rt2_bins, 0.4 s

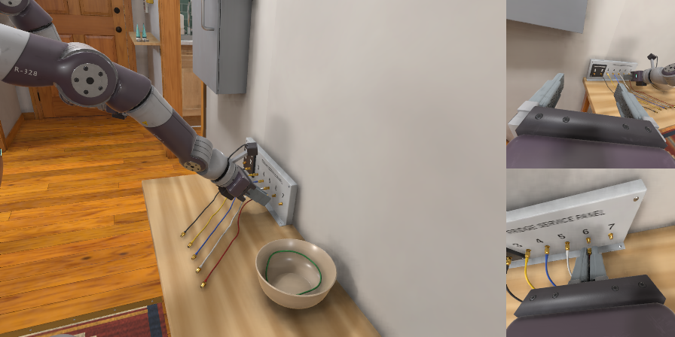R 693 -159 43, 76 -10 -64, -14 -99 -1, 7. L 520 193 185, 88 -44 -18, -44 -90 4, 94. Base. Camera 280 -774 499, 47 76 -45, 87 -49 7

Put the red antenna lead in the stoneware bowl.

0 96 116 144 128 128 121 254 128 128 128 128 128 128 0 128 128 128
